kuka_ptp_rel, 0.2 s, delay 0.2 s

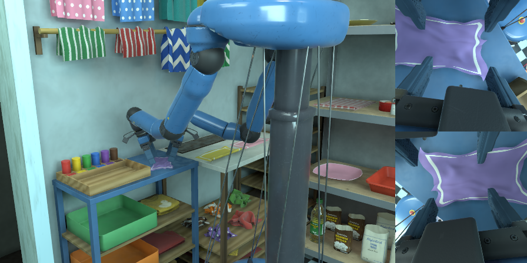R joints -20 12 97 11 -92 -30, 521 -8 773, 20 27 -94, 79 -61 0, 89. L joints -11 33 64 17 -108 -122, 563 61 772, -25 -24 -94, -69 72 0, 94. Torso joints 598. Base. Camera -752 1151 1323, 66 -71 -24, -73 -68 -1

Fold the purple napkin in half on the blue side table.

R: PTP_REL {A1 0.01, A2 -0.13, A3 0.19, A4 0.02, A5 -0.05, A6 0.00}
